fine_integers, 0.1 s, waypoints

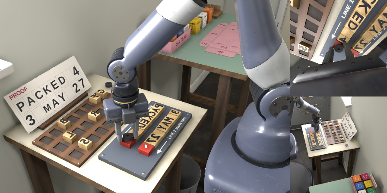R 397 148 46, 1 0 -100, -69 -73 0, 34. Base. Camera 37 655 607, 42 -71 -57, -86 -50 -1
39680,14783,4562,-29169,11635,-94,3414,0,0,0

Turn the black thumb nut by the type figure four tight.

39703,14874,4594,-31429,1096,-61,3414,0,10,3
